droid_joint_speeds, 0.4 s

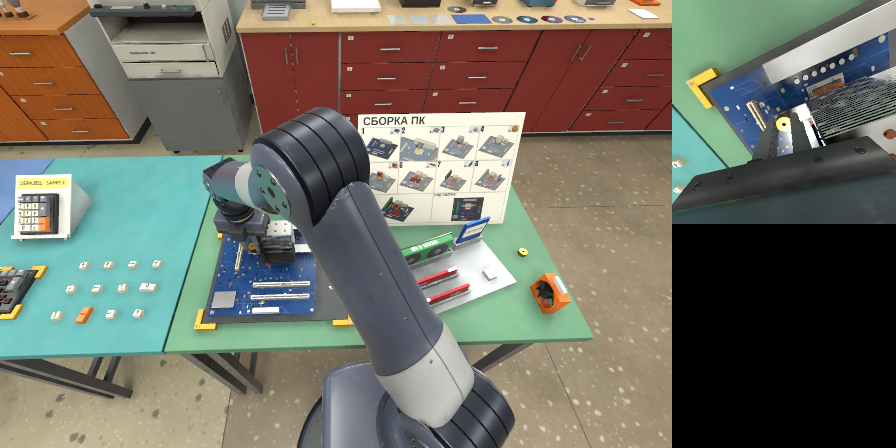R joints -44 50 72 0 58 49, 443 364 56, 0 0 -100, -9 -100 0, 20. Torso joints 510. Base. Head 0 52. Camera 17 155 688, 62 0 -79, 0 -100 0

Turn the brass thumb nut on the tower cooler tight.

[0.00, 0.00, 0.00, -0.01, 0.00, 0.02, 0.73, 0.000, 0.000, 0.000, 0.000, 0.00, 0.00]
